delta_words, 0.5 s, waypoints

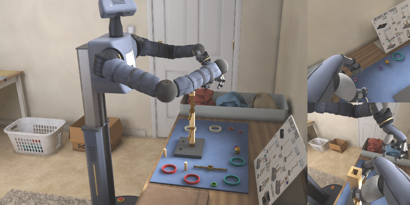R 178 541 1618, -59 80 12, 19 -1 98, 22, tips 15 28 124, 24 65 125, 6 64 125, -10 43 56, -22 42 51. L 311 581 1779, -10 96 -28, -94 0 33, 38, tips 15 -21 125, 24 -73 126, 6 -73 125, -10 -40 66, -22 -39 60. Base. Camera 892, -1 35 94, 100 4 0

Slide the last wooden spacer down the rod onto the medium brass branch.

R down 71 away 1 tipaway 0 close 15t501511497i499495498m499495498r500499500l501499501 L right 0 tipaway 0 open 1t500500500i500499500m500500500r500500500l500500500 B500500500
